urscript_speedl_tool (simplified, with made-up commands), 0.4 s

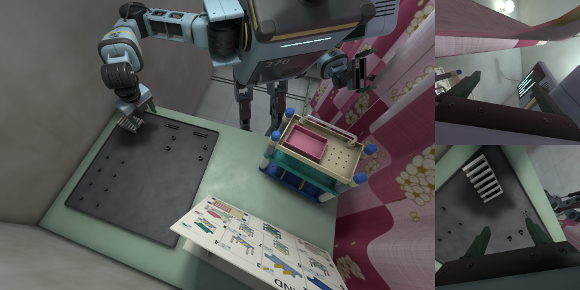R -295 626 445, 1 100 1, 65 -1 76, 74. L 505 517 545, -12 -80 -58, -8 -58 81, 110. Base. Camera 741, -3 89 46, 100 3 0

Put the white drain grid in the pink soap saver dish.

right: speedl(in_tool([0.184, -0.064, 0.089, 0.00, 0.00, -0.48]), a=5)
right: rq_move(82)
left: speedl(in_tool([0.000, 0.000, 0.000, 0.00, 0.00, 0.00]), a=5)
left: rq_move(0)
set_base([0.000, 0.000, 0.000])
